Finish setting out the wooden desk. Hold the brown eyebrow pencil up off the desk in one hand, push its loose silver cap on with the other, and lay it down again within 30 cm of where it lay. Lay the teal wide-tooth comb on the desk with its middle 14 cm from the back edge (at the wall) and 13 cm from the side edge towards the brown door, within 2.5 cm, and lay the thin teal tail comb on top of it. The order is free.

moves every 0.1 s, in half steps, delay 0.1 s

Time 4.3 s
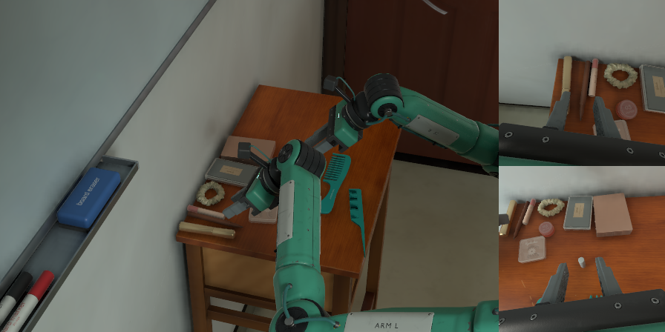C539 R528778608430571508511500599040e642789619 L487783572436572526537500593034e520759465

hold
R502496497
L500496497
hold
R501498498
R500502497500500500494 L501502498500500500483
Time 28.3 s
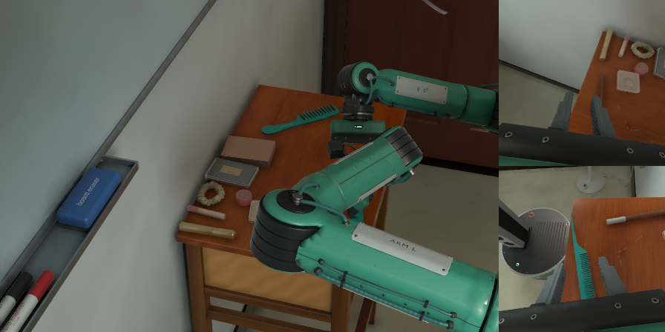C539 R553782584497574433400500505048e642771634 L526768548432573506509501600026e513705469

R505546469500496500500
R504544473
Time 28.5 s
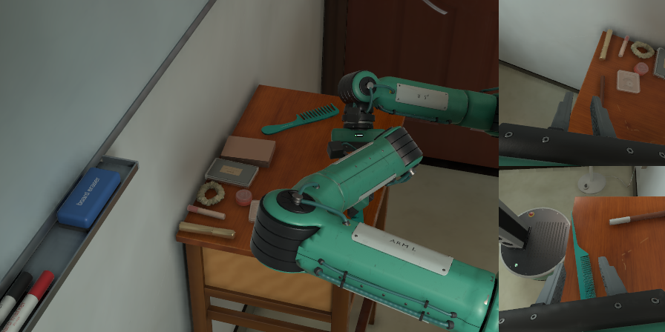C539 R554786581497574433400500504048e642773632 L526768548432573506509501600026e513705469

R504540481500498500500
R503534490
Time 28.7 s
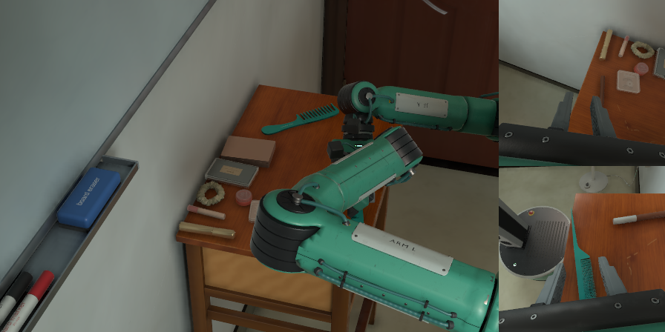C539 R554791579498574433400500503048e643775631 L526768548432573506509501600026e513705469

R501530496
R502526497
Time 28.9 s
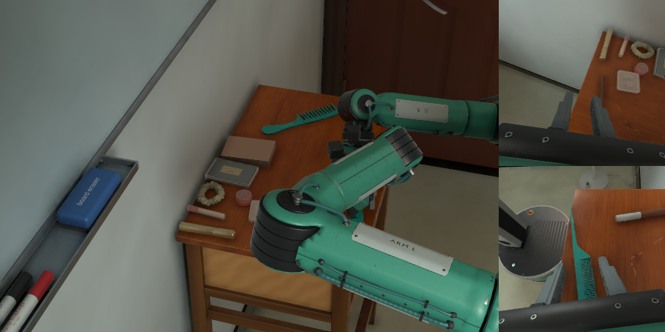C539 R554794578498574432400500503048e644776630 L526768548432573506509501600026e513705469

R501514498
hold
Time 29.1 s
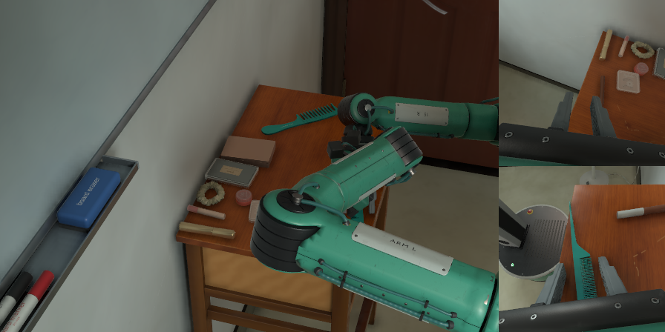C539 R554797578498574432400500503048e644777630 L526768548432573506509501600026e513705469

hold
hold
R501502498
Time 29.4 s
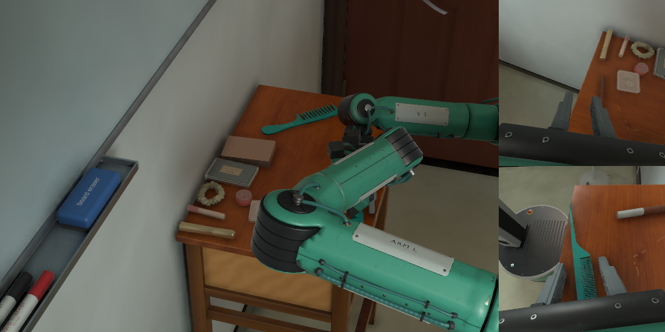C539 R554797578498573432400500503048e644777630 L526768547432573506509501600026e513705469

R500498497503500500460
R500498497503500500460
R501498498500500500460
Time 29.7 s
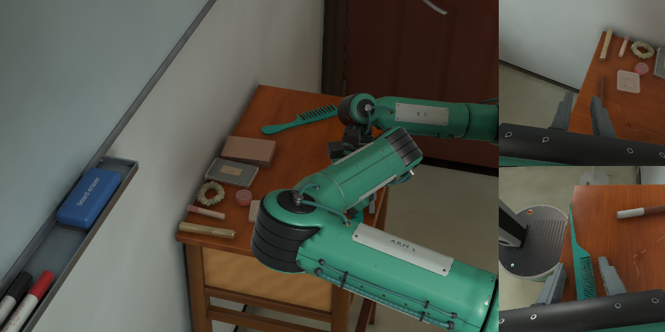C539 R554797578498574432400500503044e644777630 L526769548432573506509501600026e513705469

R504496498500500500474
R501492498
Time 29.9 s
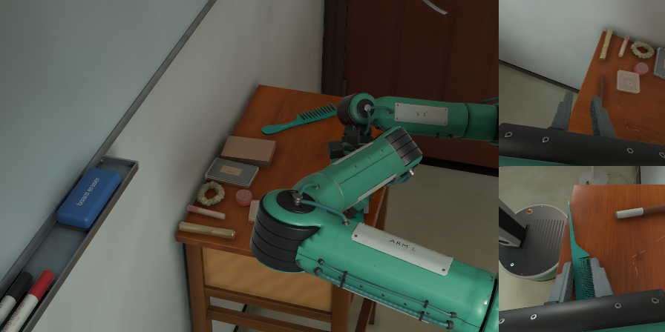C539 R554797578498574432400500503026e644777630 L526769548432573506509501600026e513705469

R500470497
R499444504500502500500
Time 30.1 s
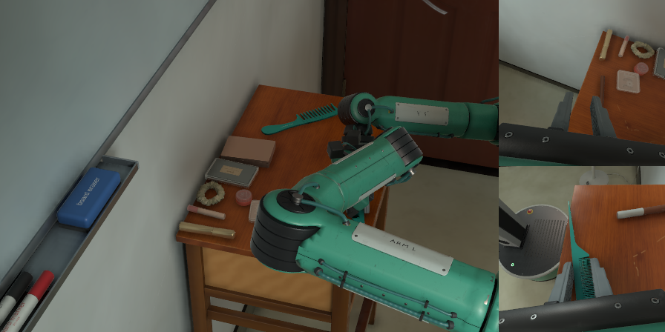C539 R554796578498574433400500503026e644777630 L526768548432573506509501600026e513705469

R494438530500512500500e495480514
R484446560500522500500e507476515
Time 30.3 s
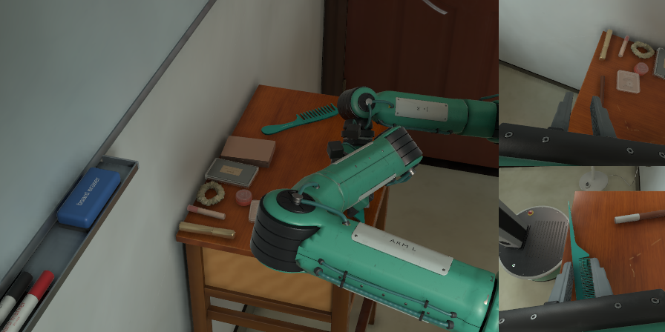C539 R554791579498574433400500503026e643775631 L526768548432573506509501600026e513705469

R479470585500530500500e517476514
R475488600500534500500
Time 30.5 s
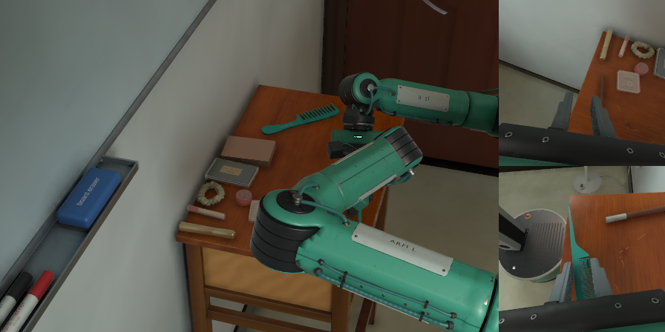C539 R552785585493574433401500511026e644772633 L526768547432573506509501600026e513705469

R474500606500536500500
R472500608502538501500
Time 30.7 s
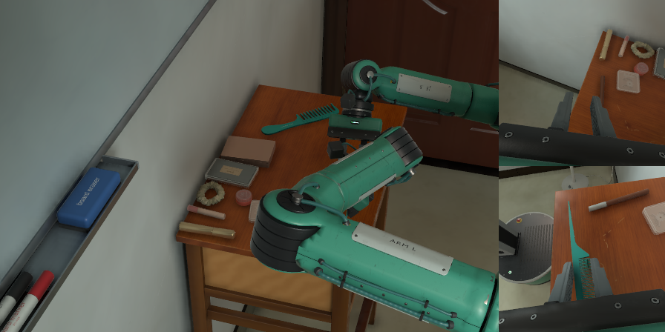C539 R549784595485574434403500523026e646770634 L526769548432573506509501600026e513705469

R474500606502538501500
R474498606502538501500
